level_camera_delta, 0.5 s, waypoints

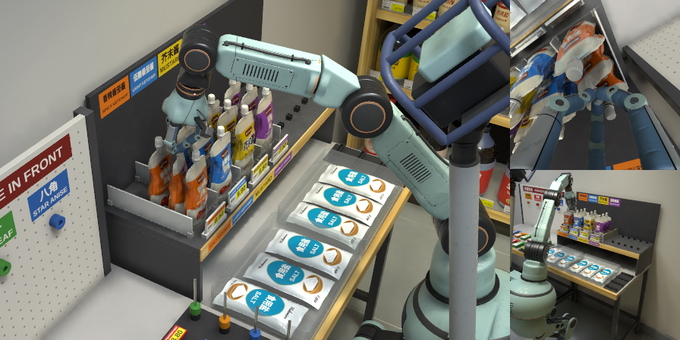R -130 853 1227, -20 97 11, -98 -19 -5, 3, tips 0 -7 148, 10 4 146, -7 8 148. Base. Camera 1214, 3 60 80, 100 -4 0

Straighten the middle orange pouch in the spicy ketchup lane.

R501500501498507501497t500510495i491497496m511490493 B500500500
